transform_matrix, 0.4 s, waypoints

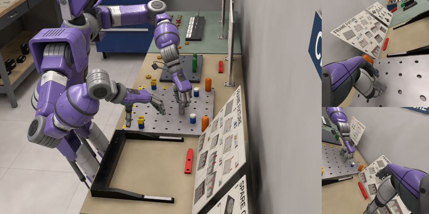R 388 -383 243, 14 10 -98, 81 56 17, 96, tips 15 -12 123, 21 106 124, 4 106 125, -13 107 122. L 471 -17 64, -1 1 -100, -64 77 1, 31, tips 15 -24 124, 24 -70 126, 7 -70 125, -10 -40 66. Base. Camera 626 -1335 924, -15 82 -55, 99 15 -6
right matrix: -0.570 0.809 0.141 0.388 0.821 0.562 0.099 -0.383 0.001 0.173 -0.985 0.243; gripper: 0.096; thumb: 0.015 -0.012 0.123; index: 0.021 0.106 0.124; middle: 0.004 0.106 0.125; ring: -0.013 0.107 0.122
left matrix: -0.769 -0.639 -0.013 0.471 -0.639 0.769 0.009 -0.017 0.004 0.015 -1.000 0.064; gripper: 0.031; thumb: 0.015 -0.024 0.124; index: 0.024 -0.070 0.126; middle: 0.007 -0.070 0.125; ring: -0.010 -0.040 0.066
base: 0.000 0.000 0.000

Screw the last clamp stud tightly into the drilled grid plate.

right matrix: -0.570 0.809 0.142 0.388 0.821 0.562 0.099 -0.383 0.000 0.173 -0.985 0.243
left matrix: -0.122 -0.993 0.000 0.473 -0.993 0.122 0.003 -0.018 -0.003 0.000 -1.000 0.065; thumb: 0.015 -0.023 0.124; ring: -0.010 -0.040 0.065
